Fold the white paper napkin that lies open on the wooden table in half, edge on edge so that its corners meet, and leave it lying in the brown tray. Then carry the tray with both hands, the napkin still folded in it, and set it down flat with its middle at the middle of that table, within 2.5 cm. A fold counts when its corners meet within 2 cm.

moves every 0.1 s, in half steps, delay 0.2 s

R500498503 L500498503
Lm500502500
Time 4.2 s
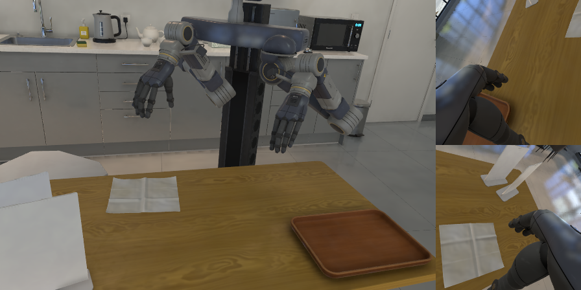C524 R462581487500600500450500413096t515488623i521606624m504606625r487607622l472604602e507583553 L553595475500600500550500587096t515512623i521394624m504394625r487393622l472396602e618593528

Li498500500m500519499r500511501l500502501
R498500503 L498498503i496500500m500544485r500542494l502524507
Li495500500m501555462r502563467l506554496
Lm502541456r503551448l507561468
Li498500500m502518469l505539455
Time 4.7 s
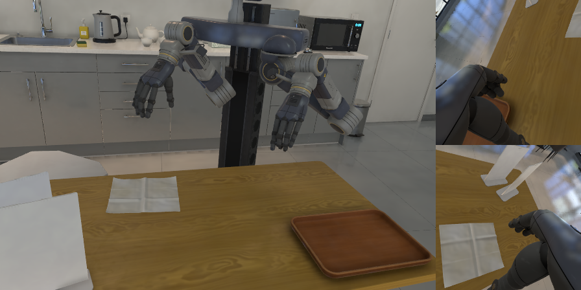C524 R462581487500600500450500413096t515488623i521606624m504606625r487607622l472604602e507583553 L553595475500600500550500587092t515512623i519394624m504416623r487410622l472402605e618592528

Lm501504487l501511465
Lm500501494l500499484
Lm500500496r500499495l500499494
Rm500498500 Lm500500497
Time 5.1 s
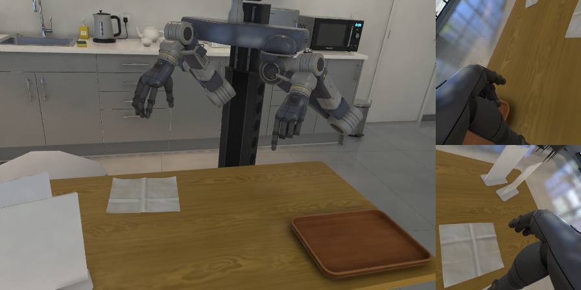C524 R462581487500600500450500413096t515488623i521606624m504606625r487607622l472604602e507583553 L553595475500600500550500587072t515512623i515395624m506456578r490461571l478462564e618592528

Ri498500500m500481499r500489501l500498501
Ri496500500m500456485r500458494l502476507
Ri495500500m502445462r502437467l506446496
Rm502459456r503449447l507439468
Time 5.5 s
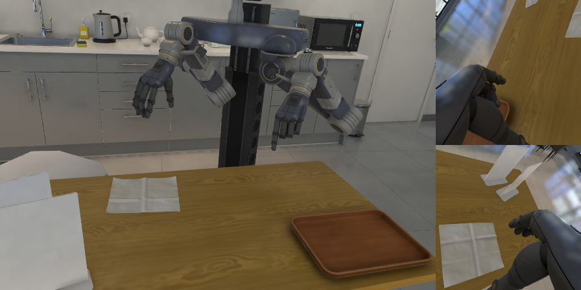C524 R462581487500600500450500413096t515488623i520606624m504594625r487599622l472602603e507583553 L553595475500600500550500587072t515512623i515394624m506456575r490460566l478461560e618592528

Ri498500500m502482469r502477457l505461455
Rl501489465
Rm500499494r500500496l500500486
Rm500500495r500500498l501500496 Lt500499500i500501500
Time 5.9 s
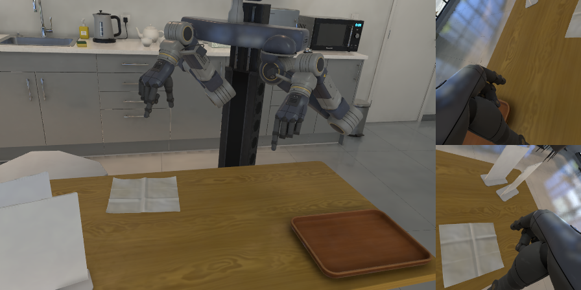C524 R462581487500600500450500413071t515488623i516604624m506544581r490539574l479538577e507583553 L553595475500600500550500587072t515512623i515394624m506456575r490460566l478461560e618592528

Rr500500498l501500498 L504506495502498501500t500491502i500509502
Rr500500498l501500498 L509516484504496501500t500488501i500512501
Rr500500498 L516528472508494503500t500485501i500515501
Rr500500498l500500499 L521540461511490506500t500489500i500512500
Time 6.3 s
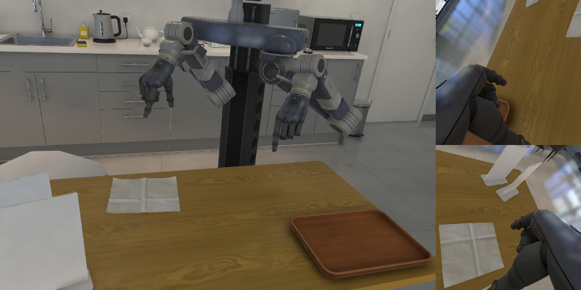C524 R462581487500600500450500413072t515488623i515605624m506543574r490539569l479538562e507583553 L553596474500600501549499587064t515507624i515400625m506456575r490460566l478461560e617593528

L527550453512486507500t500491500i500505500
Rr500501499l500501499 L531556448515486506500i500504500
Rr500501499 L532558444517486508500t500495500i500506500m500500499r500500499l500500499
L533558442515486506500t500485499i500517499m500500497r500500497l501500498e490506490
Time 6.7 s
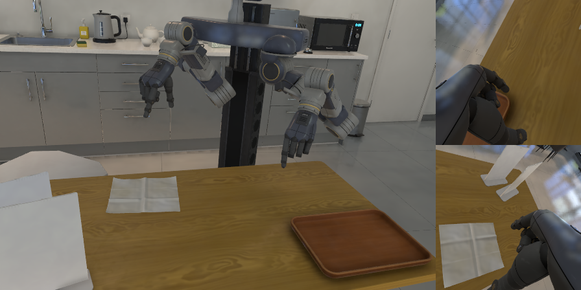C524 R462581487500600500450500413072t515488623i515605624m506543574r490539567l479538561e507583553 L558605465495599510542493591043t515493625i516413625m506456575r490460566l478461560e615597529

L532558444515486506500t500495500i500506500m500500499r500500499l500500499e491500486
L532558444515484506500t500503500i500495500m500500501r500500501e488500479
L531554448514486505500l500500501
L526546455511488506500
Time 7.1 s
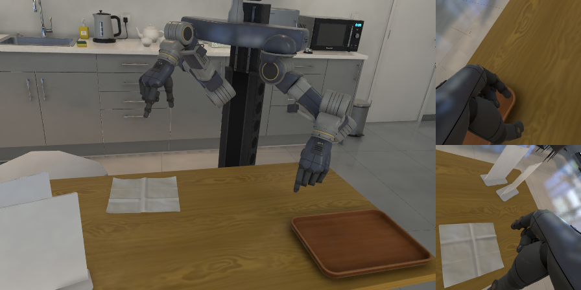C524 R462581487500600500450500413072t515488623i515605624m506543574r490540566l479539560e507583553 L565619452488597523533482593028t515483624i515424625m506457573r490460565l479461559e613599527

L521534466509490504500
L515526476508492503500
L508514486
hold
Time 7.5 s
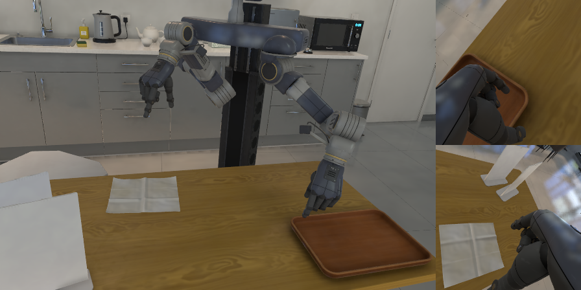C524 R462581487500600500450500413072t515488623i515605624m506543574r490540566l479539560e507583553 L570628443483594530526475593039t515490625i515416625m506456574r490460566l479461560e610599522

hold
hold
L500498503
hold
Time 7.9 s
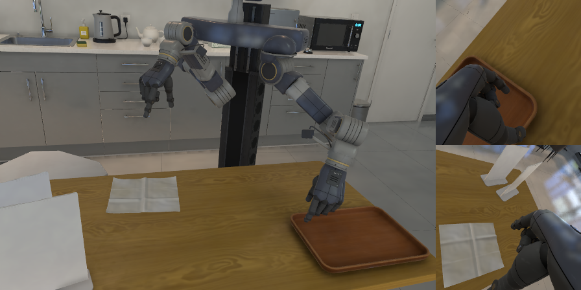C524 R462581487500600500450500413072t515488623i515605624m506543574r490540566l479539560e507583553 L571630441481593531525474593039t515490625i515416625m506456574r490460566l479461560e609598521

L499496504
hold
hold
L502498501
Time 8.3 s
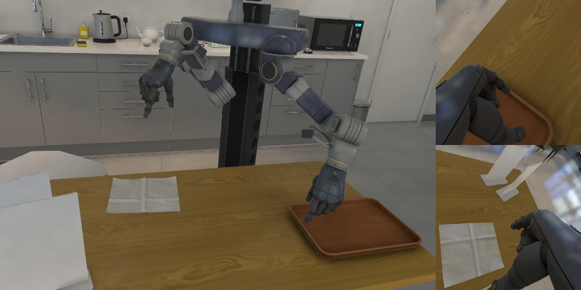C524 R462581487500600500450500413072t515488623i515605624m506543574r490540566l479539560e507583553 L571630442481593531525474593039t515490625i515416625m506456574r490460566l479461560e609599521

L514502495506500499500
L527508487508500499500
L533518482510500497500
L533524482510500497500
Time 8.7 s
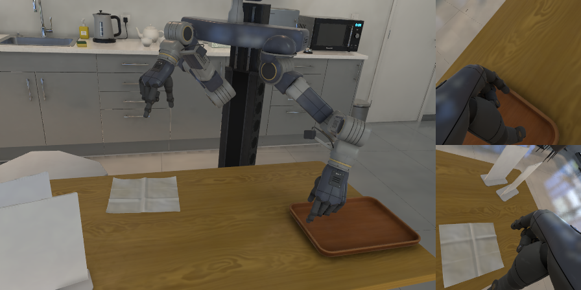C524 R462581487500600500450500413072t515488623i515605624m506543574r490540566l479539560e507583553 L572630441482593532525473593039t515490625i515416625m506456574r490460566l479461560e609598520

L522526491507500498500
L504526501
L486516512e500508507
L474506521e503508512
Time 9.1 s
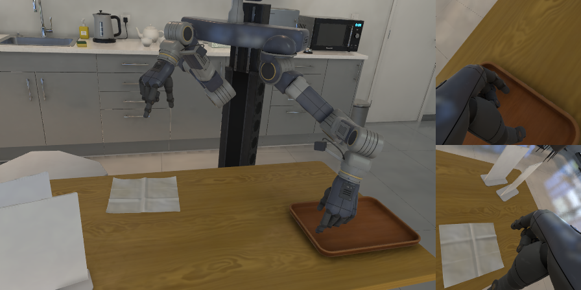C524 R462581487500600500450500413072t515488623i515605624m506543574r490540566l479539560e507583553 L579635438483591539524466591039t515490625i515416625m506456574r490460566l479461560e608595516

L472500524
L470498527
L462498531
L451498539
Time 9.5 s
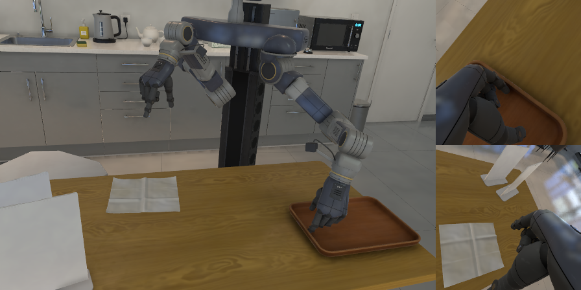C524 R462581487500600500450500413072t515488623i515605624m506543574r490540566l479539560e507583553 L574637441484591538524466591039t515490625i515416625m506456574r490460566l479461560e608597519

L445498544i500499500
L441498546e495520516
L439498549e495518514
L439498549e493518512
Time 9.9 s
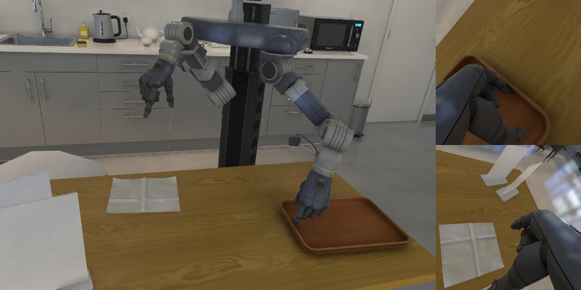C524 R462581487500600500450500413072t515488623i515605624m506543574r490540566l479539560e507583553 L565637448484591538524466591039t515490625i515416625m506456574r490460566l479461560e607602523

L439500549
L440500547
L444498545
L447498541
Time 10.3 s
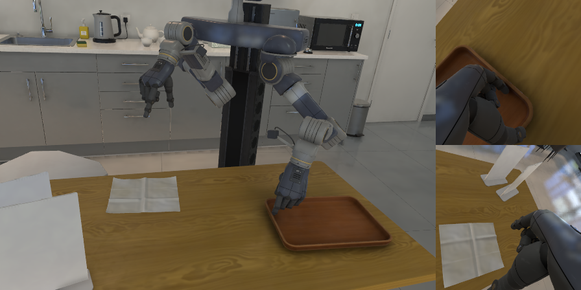C524 R462581487500600500450500413072t515488623i515605624m506543574r490540566l479539560e507583553 L551637460483591538524466591040t515491625i514416625m506456574r490460566l479461560e606607526

L459498532i501499500
L470500523e497502498
L485500514
Li502500501
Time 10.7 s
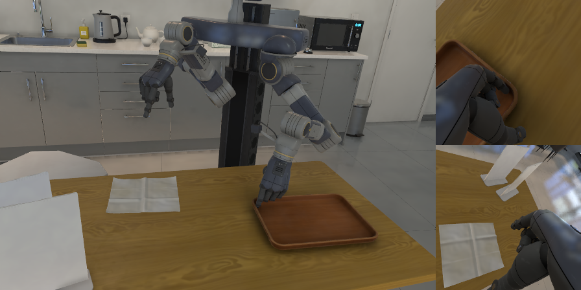C524 R462581487500600500450500413072t515488623i515605624m506543574r490540566l479539560e507583553 L541637467483591538524466591040t515491625i514416625m506456574r490460566l479461560e603610528

hold
hold
hold
Li500501500
L498498506
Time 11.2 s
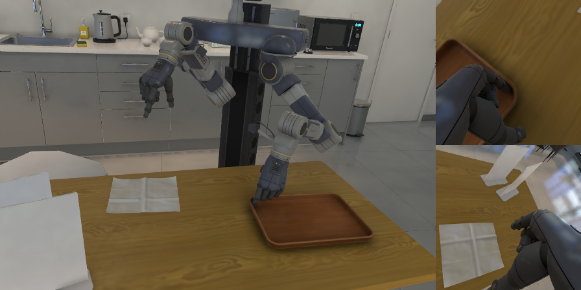C524 R462581487500600500450500413072t515488623i515605624m506543574r490540566l479539560e507583553 L540637468483591538524466591040t515491625i516415626m506456574r490460566l479461560e603610528

L500498520i499501499
L502498534i499500499
L504498548
L506498559
